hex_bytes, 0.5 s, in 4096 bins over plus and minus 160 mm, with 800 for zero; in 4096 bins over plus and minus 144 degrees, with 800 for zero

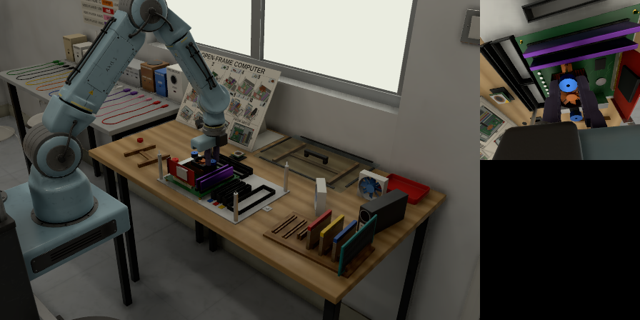R -76 661 1273, 0 100 0, -70 0 -71, 21. Base. Camera 742, 0 46 89, 100 0 0

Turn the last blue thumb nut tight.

8398038018038029387E8800800800
